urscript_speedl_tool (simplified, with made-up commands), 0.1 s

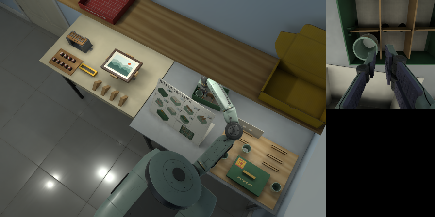R 156 1647 800, -1 100 1, 87 2 -49, 16. Base. Camera 1763, -6 92 39, 100 7 0

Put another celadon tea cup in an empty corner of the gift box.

speedl(in_tool([-0.034, 0.202, -0.104, -0.20, 0.32, 0.34]), a=5)
rq_move(221)
set_base([0.000, 0.000, 0.00])
